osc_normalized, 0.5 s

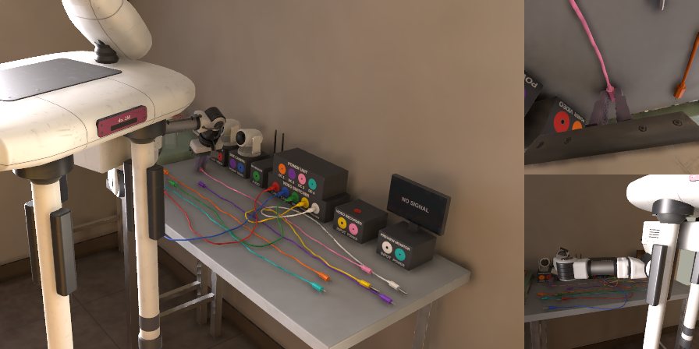R 855 228 868, 15 35 -93, -91 41 1, 13. Base. Camera -817 -965 1729, 80 45 -40, 51 -86 6

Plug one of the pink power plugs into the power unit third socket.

[-0.004, -0.008, 0.093, 0.004, -0.005, -0.067, 1.00, 0.000, 0.000, 0.000]
